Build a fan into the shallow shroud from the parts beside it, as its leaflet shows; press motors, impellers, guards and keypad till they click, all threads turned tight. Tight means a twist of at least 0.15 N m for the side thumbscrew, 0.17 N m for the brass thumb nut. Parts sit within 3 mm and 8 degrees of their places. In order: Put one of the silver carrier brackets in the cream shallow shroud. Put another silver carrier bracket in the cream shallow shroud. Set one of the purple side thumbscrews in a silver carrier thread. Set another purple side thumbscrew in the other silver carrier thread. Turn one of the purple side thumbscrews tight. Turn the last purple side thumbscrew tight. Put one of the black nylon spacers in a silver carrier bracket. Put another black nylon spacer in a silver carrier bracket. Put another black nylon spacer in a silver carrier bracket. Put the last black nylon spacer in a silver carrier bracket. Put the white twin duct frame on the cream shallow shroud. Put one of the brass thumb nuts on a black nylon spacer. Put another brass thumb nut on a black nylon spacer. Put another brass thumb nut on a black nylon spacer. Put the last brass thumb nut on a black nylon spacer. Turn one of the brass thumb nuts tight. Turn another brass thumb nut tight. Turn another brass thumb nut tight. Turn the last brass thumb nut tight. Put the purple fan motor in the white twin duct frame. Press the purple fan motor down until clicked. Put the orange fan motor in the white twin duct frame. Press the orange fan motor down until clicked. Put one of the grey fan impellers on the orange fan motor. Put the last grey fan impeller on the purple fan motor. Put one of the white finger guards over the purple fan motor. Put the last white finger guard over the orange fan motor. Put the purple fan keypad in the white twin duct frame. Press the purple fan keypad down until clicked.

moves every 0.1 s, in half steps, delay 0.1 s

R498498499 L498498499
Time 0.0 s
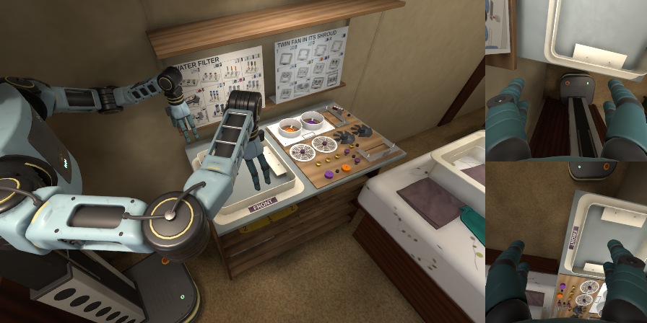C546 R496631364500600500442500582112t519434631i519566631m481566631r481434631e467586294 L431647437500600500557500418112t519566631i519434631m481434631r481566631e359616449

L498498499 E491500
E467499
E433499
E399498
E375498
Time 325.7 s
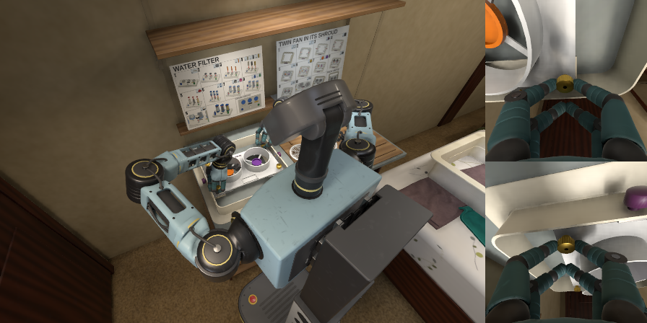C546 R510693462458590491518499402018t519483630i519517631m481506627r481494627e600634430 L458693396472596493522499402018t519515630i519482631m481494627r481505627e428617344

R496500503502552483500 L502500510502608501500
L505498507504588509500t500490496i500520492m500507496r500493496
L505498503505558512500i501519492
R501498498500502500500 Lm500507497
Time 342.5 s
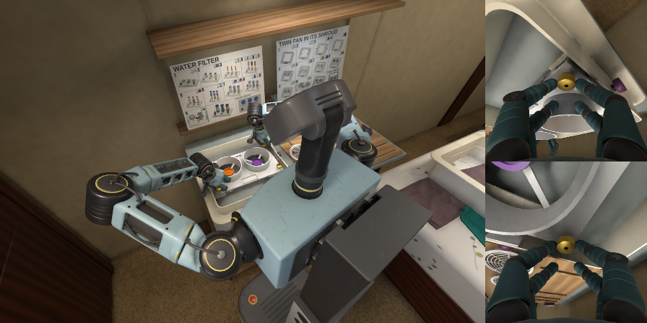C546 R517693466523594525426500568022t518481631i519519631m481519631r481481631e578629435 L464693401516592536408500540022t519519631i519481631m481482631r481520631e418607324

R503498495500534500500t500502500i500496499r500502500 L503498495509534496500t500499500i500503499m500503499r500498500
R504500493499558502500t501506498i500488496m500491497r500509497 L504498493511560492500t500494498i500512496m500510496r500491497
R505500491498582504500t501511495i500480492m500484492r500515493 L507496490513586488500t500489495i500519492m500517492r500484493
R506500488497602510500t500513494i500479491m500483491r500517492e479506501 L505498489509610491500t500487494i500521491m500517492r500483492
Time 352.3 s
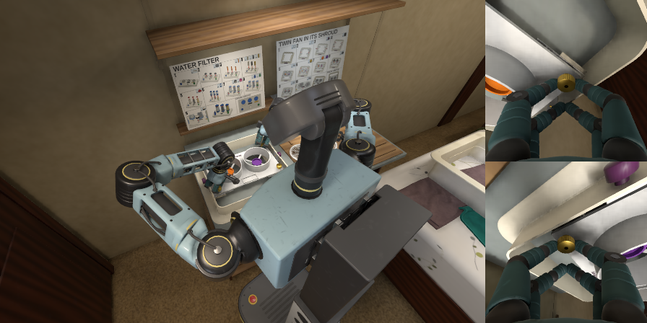C546 R510693463465594503489499401019t518483631i519518631m481507627r481494627e599633431 L458694400473595513454499411019t518518631i519483632m481492627r481505627e425614339

R505480489498430521500t500494500i500504499m500508501r500490501 L497494496497474492500t500505499i500495499m500492501r500511501
R505490489494408524500t500496500m500510503r500488503 L496498496496466489500t500505500m500490503r500513503
R505494489495390520500m500510503r500489503 L494500495497460492500t500502500m500490503r500512503
R505496489496378512500m500508502r500492502 L495500493499456493500i500499500m500493502
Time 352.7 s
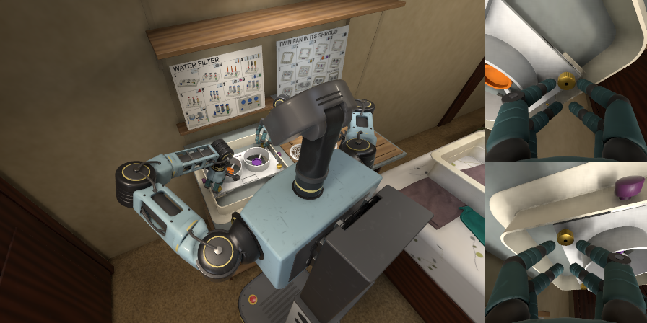C546 R511689462457590489523499403029t518477631i519522631m481514628r481486628e601634430 L458692399475596509466500406029t519523631i519478631m481485629r481514628e425614339

R505496487504372500500m500505501r500494501 L497500492499454497500m500495501r500505501
R505494487511368492500m500503501r500496501 L500500491501454503500r500503501
R507496490510368494500 L501498489501454507500e519494521
R510496494506368496500 L503498490500454509500
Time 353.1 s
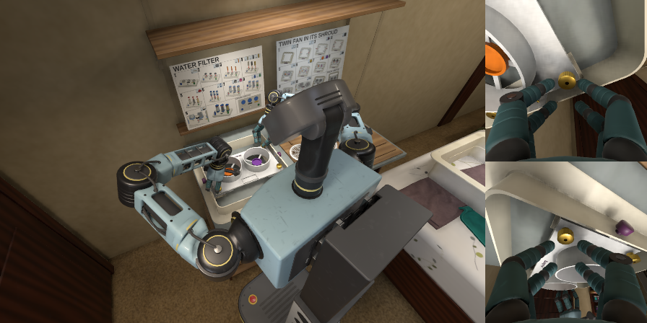C546 R512689460473588462582500443030t518477631i519523631m481522630r481478630e588636434 L458693398476597502492500400031t519523631i519477631m481478631r481522630e426615340

R511498496501370498500m500501500 L502498492500452509500
R512498499501370498500 L502498492499452506500
R512500499503370499500 L502502492499454506500
R512500499508368502500 L502504492500454504500
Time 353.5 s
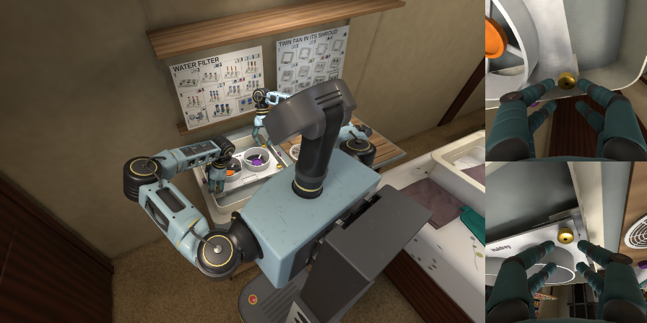C546 R515689459506589455599501515030t518477631i519523631m481523631r481477631e571635435 L458692397472596494519500402031t519523631i519477631m481478631r481522631e429614344

R512506499517368511500 L502506492501454503500
R513512502524368523500 L504504493499454502500
R514514507521370529500 L504504493500454500500
R512512511512370524500e555486503 L504502493500454500500
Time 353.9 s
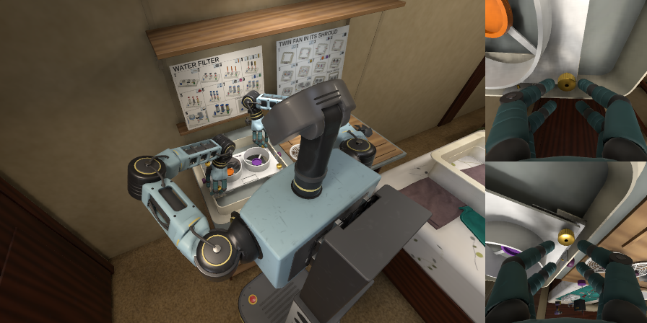C546 R517690460529593477561501580030t518477631i519523631m481523631r481477631e568633435 L458693396472595486545500411031t519523631i519477631m481478631r481522631e430615346

R505506512504370509500 L504502493500454500500
R498502513500372491500 L503500495500454500500
R492502512503378486500 L503500495500456500500
R493506510503386486500 L503500495500458500500
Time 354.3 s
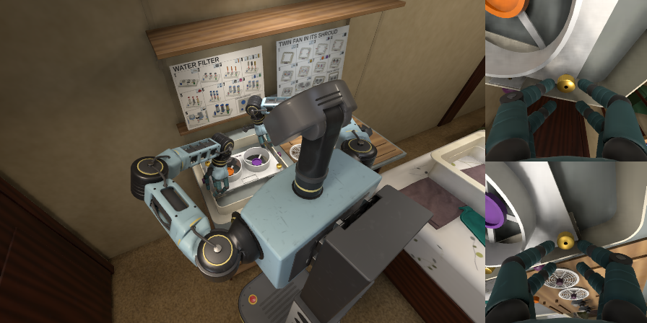C546 R518692463527596504489499599030t518477631i519523631m481523631r481477631e575630435 L459694395477595479567500426031t519523631i519477631m481478631r481522631e431617346

R493508505504404493500 L503500495502466501500
R496508503502424496500t500504500i500496500m500495500r500504500 L504498496502474501500t500496500i500505500m500504500r500496500
R497504501501452498500 L502498496502482501500
R497504501501472498500t500504500i500496500r500504500 L502498496500490500500t500496500m500504500r500496500
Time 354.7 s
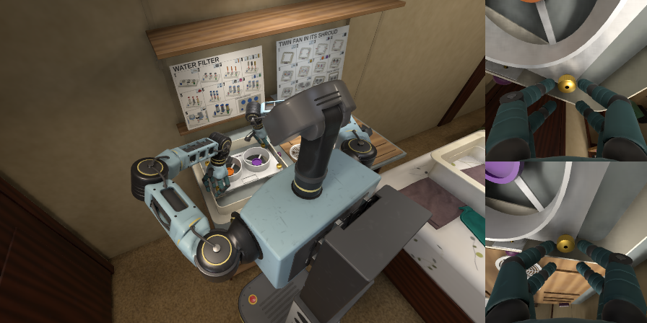C546 R517693465526594522435500576029t518478631i519523631m481522631r481478631e577629435 L460694394482595475582500442029t519523631i519478631m481478631r481522631e431618347

R498502499500492500500t500504500i500496500m500495500r500504500 L499500497500498500500t500496500i500505500m500504500r500496500
R501500498500506500500t500504500i500496500r500504500 L498500499500508500500t500498500m500504500r500496500
R502498496500524500500t501500500i500499500m500499500r500500501 L498500499500526500500t500496499i500507498m500506498r500494498
R503498495500544500500t500505498i500492497m500493497r500507497 L496498500500546500500t500491496i500514494m500513495r500487495e504490502
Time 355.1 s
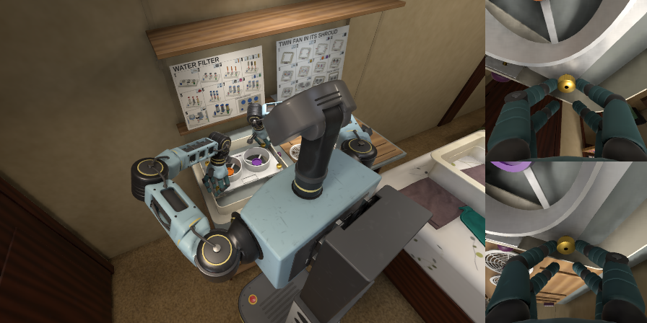C546 R517694466524594525427500568021t518482631i519519631m481517631r481483631e578629435 L460694394483595474584500445021t519519631i519482631m481483631r481517631e431618347

R505500491498570504500t500510496i500484494m500486494r500514494 L494498504500572500500t500487495i500520491m500517492r500482492
R505500489496592507500t500514495i500480492m500482492r500519492 L493498505501596498500r500486493
R507500486497610514500t500513495r500513494 L494498508503614495500t500486495i500521491m500509496r500490496
R506500483498622517500t500514495i500480492m500491496r500509496 L495500511503624490500
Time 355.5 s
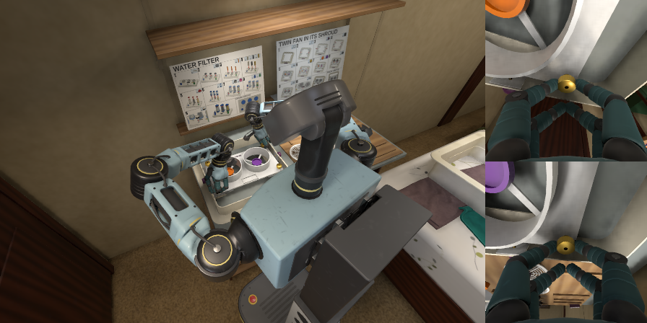C546 R518694464529595512462500593018t518483630i519517630m481506627r481494627e574631435 L459694396474595484552500414018t519518630i519483631m481494626r481506627e430616345

R503498481498628508500 L496500512501624489500
R496496482496630494500 L498498513499620493500
R491494487489630477500 L502498510501604503500e484488478
R488494489482630469500 L504498506504584511500e493484487
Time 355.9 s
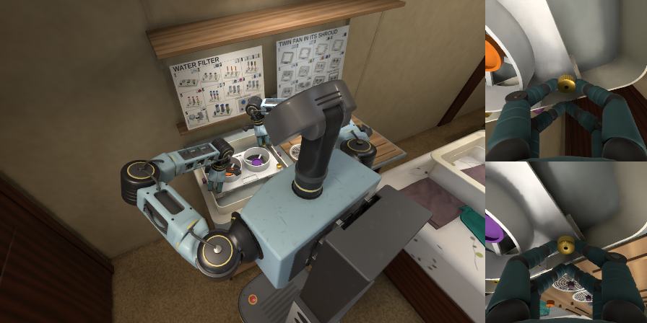C546 R518694462526596492525501597017t518483630i519517630m481505627r481494627e574633435 L458694398474597502491500400018t519517630i519483631m481494627r481505627e426615341

R488494492481630475500 L503496504504554511500
R488496494487628487500 L502498501
R489496495494628495500
R491496495498630499500
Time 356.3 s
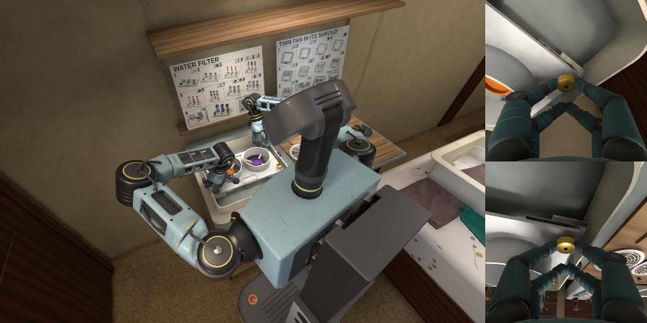C546 R516693460523590463585500552017t518483631i519517631m481505627r481494627e565635434 L459694400472595514454500411018t519517630i519483631m481494627r481505627e426613340

R490496497501630498500
R491496500503630499500e595500499
R492496503496630503500
R493496505489632508500
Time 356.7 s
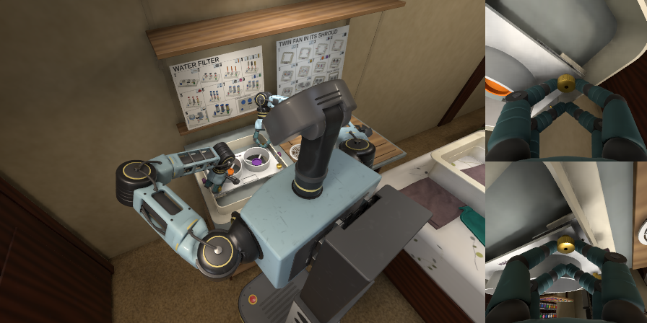C546 R513693459492590457598499480017t518483631i519517631m481505627r481494627e577637435 L459694400472595514454499411018t519517630i519483631m481494627r481505627e426613340

R495496506490632511500
R495496506496630504500
R495498506504624493500
R495498506506614483500
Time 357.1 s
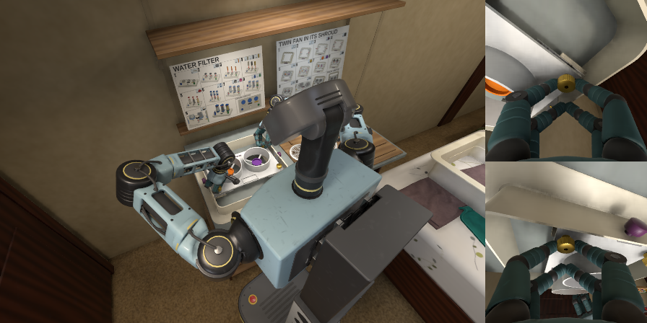C546 R511693461460588472556499417017t518483631i519517631m481505627r481494627e595637431 L459694400472595514454499411018t519517630i519483631m481494627r481505627e426613340

R495500506507598477500
R497500505503580477500
R498500504502552483500
hold
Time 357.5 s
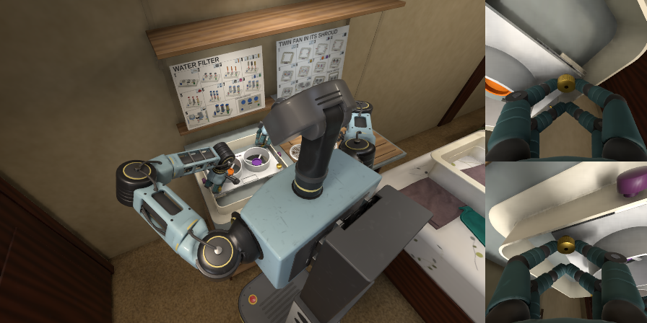C546 R510694463462593500499499400017t518483630i519517631m481505627r481494627e600635430 L459694400472595514454499411018t519517630i519483631m481494627r481505627e426613340

hold
hold
hold
R502488496502496501500t500510496i500484494m500493497r500507497 L499492497501498498500t500490497i501516494m500507497r500494497
R502478496501490503500t500503499i500495498m500498499r500502499 L499488497499492497500t500497499i500506498m500502499r500498499
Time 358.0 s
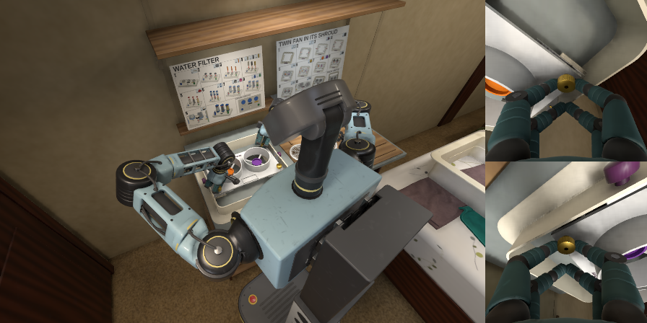C546 R510694463466594504488500401017t518483630i519517631m481505627r481494627e599634431 L459694400472595514454499411018t519517630i519483631m481494627r481505627e426613340

R503472495502474510500t500499500i500501500m500501500r500499500 L498488495497478492500t500501500i500499500m500499500r500501500
R504470493501456516500t500497500i500503500m500503500r500497500 L497490492496460489500t500503500i500497500m500497500r500503500
R505478489497430523500t500495500i500504499m500505500r500495500 L497494487498436490500t500504500i500495500m500495500r500505500
R505488489496408525500i500504500m500511502r500490502 L497498487499416497500m500496500r500504500
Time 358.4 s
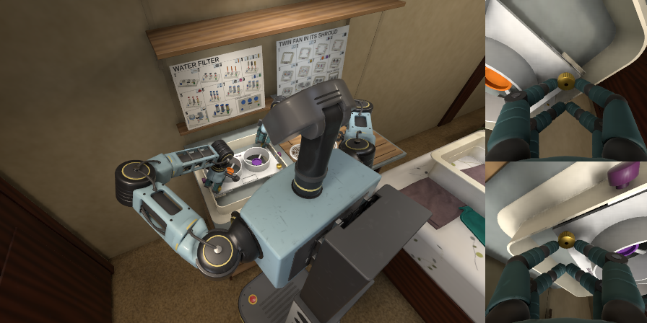C546 R511690463462592500500500400020t518482630i519519631m481507627r481492627e601634430 L458693399474596510464500407022t519519630i519481631m481492627r481507628e425613339

R505496489495388520500t500497500m500512503r500489503 L500500487499400506500t500500499
R505498489497378510500m500510503r500490503e424508526 L503500486499390511500t499500500m500493502r500508502
R506496488503370499500m500507502r500493502 L505502485497384510500m500491503r500510503
R506494488511368492500 L505506485499382506500t500501501m500491503r500510503e524512528
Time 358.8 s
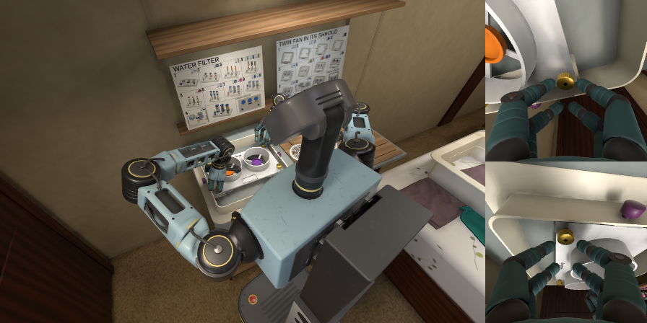C546 R512689461460587473555499417028t518478631i519522631m481518630r481482630e596636431 L458692397472596495517499401028t519521630i519477631m481487628r481512628e428615343

R506492488510368494500 L507506486500380504500t500501501m500494502
R509496491505368498500 L509502487501382503500m500496501r500504501
R511498496500368500500 L510496489500382500500
R512498499500368500500 L512492490503382499500
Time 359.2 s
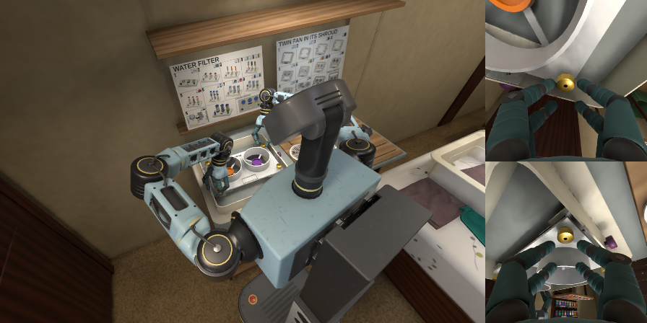C546 R514688459490589456598500478029t518478631i519523631m481522631r481478631e579635435 L460693395480595477576500435029t519523631i519477631m481479631r481521631e431617347

R512500499504368500500m500501500r500499500 L513494493507382499500r500501500
R512500499510368503500 L514496494513380500500
R513506500519368512500 L516500495523382503500e468490461
R514512503524368523500 L518502496529382506500e466484456
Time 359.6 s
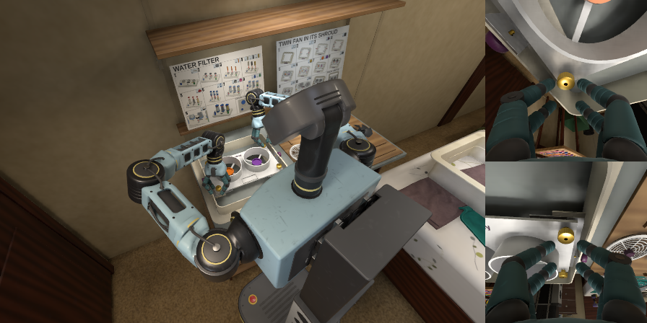C546 R516689460522590462585501552029t518478631i519523631m481523631r481477631e566634435 L462693394499596472600501499030t518523631i519477631m481478631r481523631e428618344

R512514506520368528500 L516500499521382506500e477478466
R511512510512370524500 L515498505510382503500e485488477
R504506513504376506500 L509498509496386494500
R498502513502384492500 L505498512489394486500
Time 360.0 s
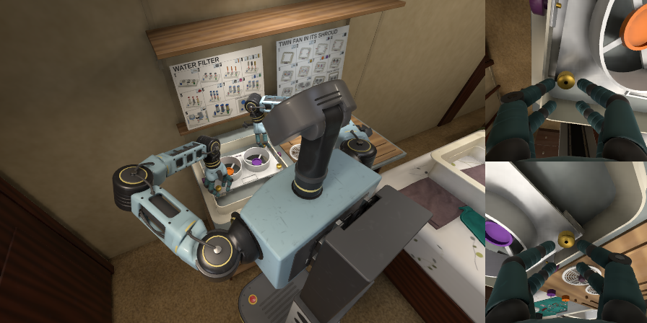C546 R518691461526596493524500597029t518478631i519523631m481523631r481477631e574632435 L465693394509599488577501563030t518523631i519477631m481478631r481523631e424615338

R495502511501404485500 L501498512488412480500
R493508505502424487500 L498498508490432479500
R496510503502450492500 L498502504495456484500
R500510500502472496500 L500508500498474490500
